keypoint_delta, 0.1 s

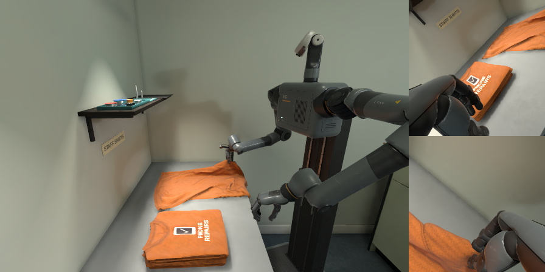R 169 598 1299, -1 100 0, -3 0 100, 0, tips 16 35 124, 24 50 125, 6 51 125, -13 47 121. L 228 519 618, -8 100 4, 93 9 -35, 28, tips 17 -24 124, 26 -69 125, 6 -69 125, -15 -69 121. Base. Camera 722, -1 29 96, 100 2 0

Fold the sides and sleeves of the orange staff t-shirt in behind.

R501499486500500499500500499t504531487i499483492m500491496r500500500 L500500501496499501504500497t500501499i500500499m500500500r500500500 B500500500
